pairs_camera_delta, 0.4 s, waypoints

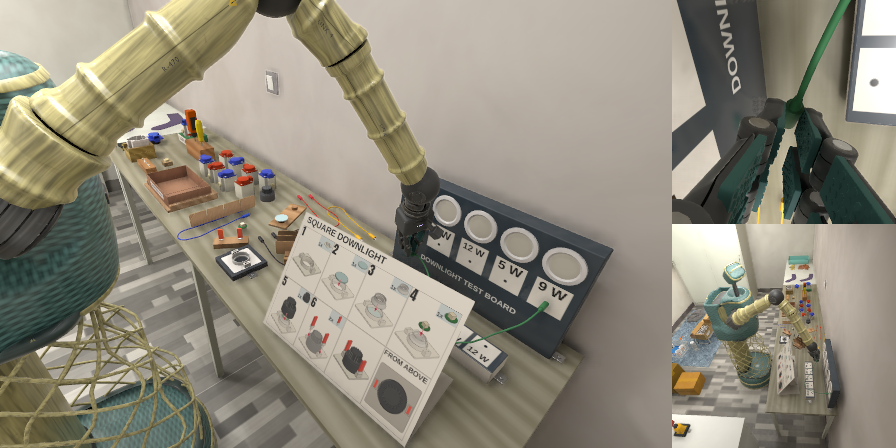R 200 58 963, 5 63 77, -93 32 -20, 11. Base. Camera 685, 4 -85 -53

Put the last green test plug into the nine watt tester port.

position x=-33 y=-13 z=-10 rotation rx=-5.4 ry=-28.6 rz=-30.8 grip=-11 | base forward=+0 left=+0 turn_left=+0.0
